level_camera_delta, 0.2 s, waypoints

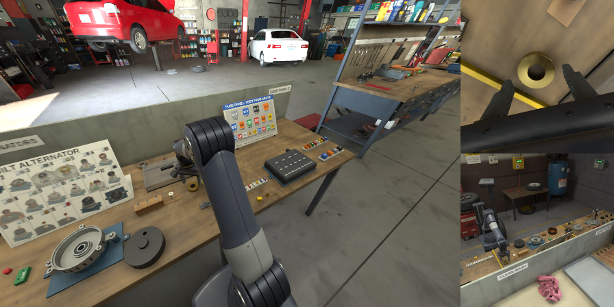R -195 607 517, 1 100 0, -98 1 17, 74. Base. Camera 650, 0 63 78, 100 0 0

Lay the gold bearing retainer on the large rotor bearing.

R501515498501500501500
